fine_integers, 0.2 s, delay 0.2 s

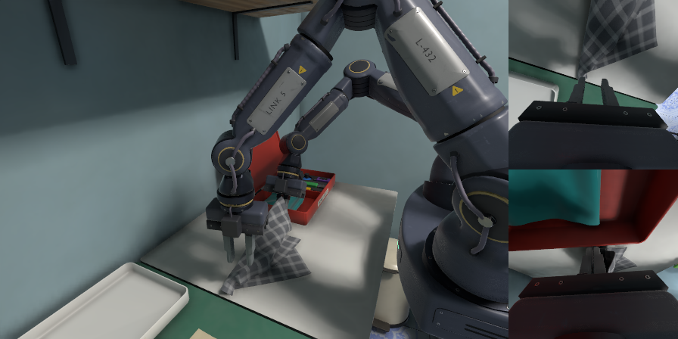R 480 4 30, -1 50 -87, -100 -3 0, 2. L 456 244 83, 1 -1 -100, -97 -25 0, 30. Base. Camera 190 631 451, 47 -81 -36, -87 -49 -4
48006,404,2966,-19627,19010,5207,201,45621,24446,8272,24830,-19211,140,2988,0,0,0

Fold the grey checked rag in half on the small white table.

47998,407,2899,-19611,19014,5199,0,40576,18503,7464,27351,-15413,97,2988,-2,-10,-4
